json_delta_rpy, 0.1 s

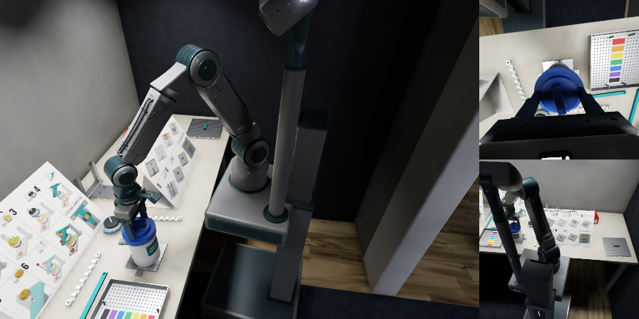R 330 362 166, -1 0 -100, -12 99 0, 75. Base. Camera -131 837 879, 21 -77 -61, -96 -27 1

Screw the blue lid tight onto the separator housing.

{"arm": {"position": {"x": 0.6, "y": -0.9, "z": -0.1}, "rotation": {"roll": -0.2, "pitch": -0.3, "yaw": -11.9}, "grip": 0.59}}
